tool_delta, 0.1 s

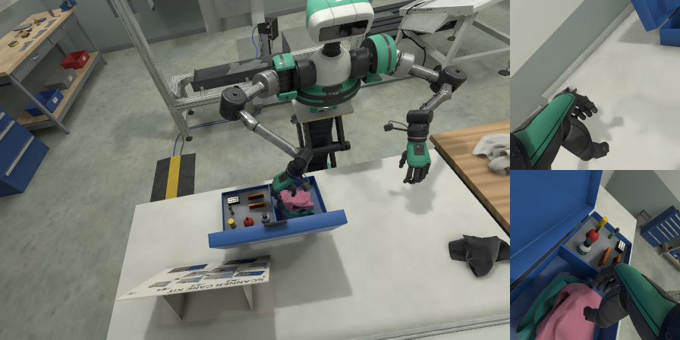R 9 847 509, 16 99 2, -98 16 -12, 40, tips 15 19 124, 21 74 126, 4 74 125, -13 75 122, -28 77 109. L 480 816 558, 0 100 -1, 8 1 100, 60, tips 15 -9 124, 21 -84 125, 4 -84 126, -13 -84 121, -27 -87 109. Base. Camera 1781, -11 78 61, 99 14 0

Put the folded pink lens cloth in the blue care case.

R501492480499500498499t500500500i500500500m500500500r500500500l500500500 L500500500500500500499t499499500i500500500m500500500r500501500 B500500500
